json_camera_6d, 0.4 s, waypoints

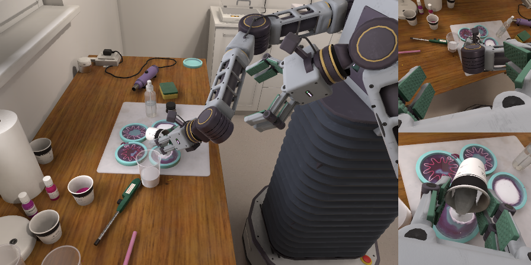R -113 29 862, -66 21 72, 57 -49 66, 53. L 109 -69 563, -70 28 66, 10 -87 48, 112. Camera 635, 6 -78 -63
{"right": {"position": [-0.113, 0.029, 0.862], "rotation": [-0.492, -0.845, -0.209, 0.565, -0.493, 0.662], "gripper": 0.053}, "left": {"position": [0.109, -0.069, 0.563], "rotation": [-0.705, -0.404, -0.583, 0.103, -0.872, 0.479], "gripper": 0.112}}

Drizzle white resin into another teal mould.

{"right": {"position": [-0.110, 0.029, 0.862], "rotation": [-0.477, -0.850, -0.223, 0.567, -0.491, 0.661], "gripper": 0.052}, "left": {"position": [0.109, -0.070, 0.563], "rotation": [-0.704, -0.405, -0.583, 0.103, -0.871, 0.480], "gripper": 0.112}}
